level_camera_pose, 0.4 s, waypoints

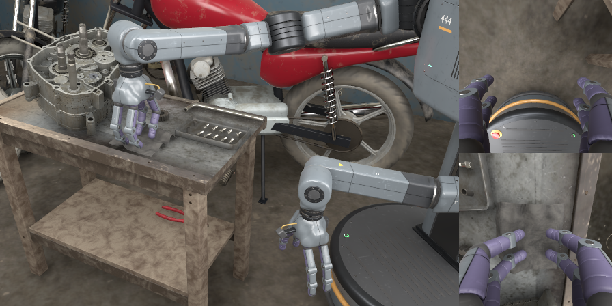R -236 570 1026, 1 100 0, -43 0 -90, 39, tips 22 -29 176, 22 29 176, -22 28 176, -22 -28 175. L 220 872 857, 0 100 0, -33 0 94, 151, tips 22 88 176, 22 -88 176, -22 -88 176, -22 88 176. Camera 1248, 1 52 86, 100 -2 0
R441642506501600500457500410039t500500500i500500500m500500500r500500500 L555718464500600500467500594151t500500500i500500500m500500500r500500500

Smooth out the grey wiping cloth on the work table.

R438643510500600500457500410045i500506500m500506501r500494501
